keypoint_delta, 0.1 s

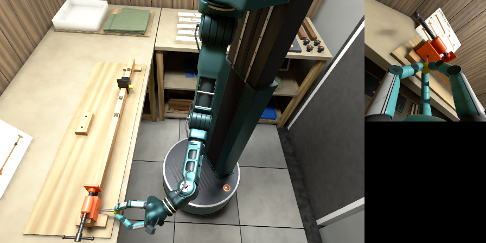R -174 794 219, -100 7 1, -1 -34 94, 13, tips 0 -14 152, 14 8 152, -12 7 152. Base. Camera 843, 4 79 61, 100 -5 0

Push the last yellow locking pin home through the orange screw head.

R494500501501493510501502487t500520488i473485480m526487482 B500500500
